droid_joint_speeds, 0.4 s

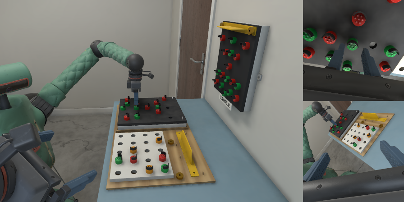R joints 64 101 -24 104 154 -77 -15, 493 -567 310, 43 81 -40, 73 -57 -37, 110. L joints 133 41 -108 112 -57 89 -115, 639 124 104, 0 0 -100, -1 -100 0, 37. Torso joints 270. Base. Camera 617 -887 561, 9 91 -41, 99 -10 1

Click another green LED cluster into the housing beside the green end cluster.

[0.00, -0.01, 0.01, 0.00, -0.01, 0.00, 0.01, 0.00, 0.05, -0.35, 0.04, -0.07, 0.15, -0.13, 0.54, 0.66, -0.001, 0.000, 0.000, -0.002]
